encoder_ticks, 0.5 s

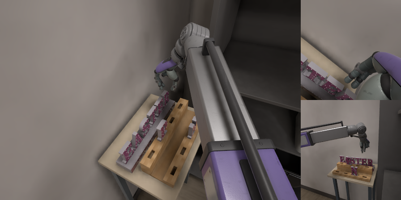R joints 54 96 230 25 -80 -60, 548 -551 206, -13 -2 -99, 99 9 -13, 31, tips 15 24 121, 24 70 123, 6 70 123, -9 31 78, -18 32 70. Torso joints 691. Base. Camera 268 -102 673, 45 -54 -71, -81 -58 -7
2663,3136,230,2336,1134,1361,31,15,24,121,24,70,123,6,70,123,-9,31,78,-18,32,70,691,0,0,2048

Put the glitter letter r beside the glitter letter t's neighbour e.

2663,3136,228,2336,1130,1362,31,15,24,121,24,71,123,6,70,123,-9,31,78,-18,32,71,691,0,0,2048
